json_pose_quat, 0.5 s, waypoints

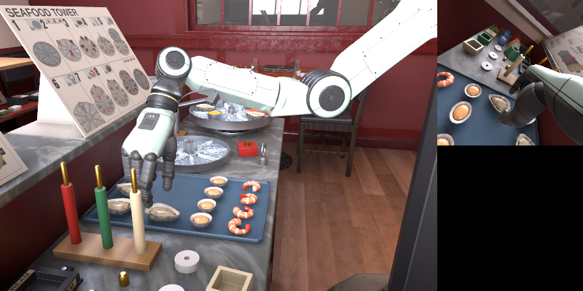R 754 -168 65, 0 1 -100, 78 62 1, 33, tips 20 20 149, 20 92 150, 8 52 90, -13 49 79. Base. Camera 959 430 404, -47 -81 -36, -86 50 0
{"arm": {"position": [0.754, -0.168, 0.065], "rotation": [0.001, -0.435, -0.900, -0.004], "gripper": 0.033, "thumb": [0.020, 0.020, 0.149], "index": [0.020, 0.092, 0.150], "middle": [0.008, 0.052, 0.090], "ring": [-0.013, 0.049, 0.079]}, "base": [0.000, 0.000, 0.000]}

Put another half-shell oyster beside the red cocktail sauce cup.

{"arm": {"position": [0.758, -0.166, 0.061], "rotation": [-0.003, -0.436, -0.900, -0.007], "gripper": 0.032, "index": [0.020, 0.091, 0.150], "middle": [0.008, 0.052, 0.089], "ring": [-0.013, 0.049, 0.080]}, "base": [0.000, 0.000, -0.001]}
